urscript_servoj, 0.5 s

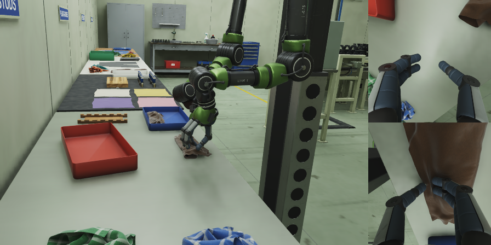R joints -36 3 69 24 -105 36, 309 0 837, -1 0 -100, 100 -1 -1, 12, tips 0 -16 145, 12 13 146, -12 13 146. L joints 3 -12 101 9 -106 15, 395 226 917, 35 4 -94, -88 -32 -35, 36, tips 0 27 146, 12 -25 146, -12 -26 146. Torso joints 830. Base. Camera 668 1257 1316, -22 -93 -29, -98 21 4
servoj([-0.6306, 0.0528, 1.2084, 0.4124, -1.8353, 0.6312]) # right
rq_move(231) # right
set_thumb([0.000, -0.016, 0.145]) # right
set_index([0.012, 0.013, 0.146]) # right
set_middle([-0.012, 0.013, 0.146]) # right
servoj([0.0584, -0.2149, 1.7594, 0.1582, -1.8580, 0.2658]) # left
rq_move(182) # left
set_thumb([0.000, 0.027, 0.146]) # left
set_index([0.012, -0.025, 0.146]) # left
set_middle([-0.012, -0.026, 0.146]) # left
set_torso([0.830])
set_base([0.000, 0.000, 0.0000])

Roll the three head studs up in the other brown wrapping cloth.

servoj([-0.6152, 0.0744, 1.1768, 0.4025, -1.8325, 0.6135]) # right
rq_move(255) # right
set_thumb([0.000, -0.008, 0.146]) # right
set_index([0.012, 0.006, 0.147]) # right
set_middle([-0.012, 0.006, 0.147]) # right
rq_move(183) # left
set_thumb([0.000, 0.027, 0.145]) # left
set_index([0.012, -0.026, 0.146]) # left
set_base([0.000, 0.000, 0.0001])
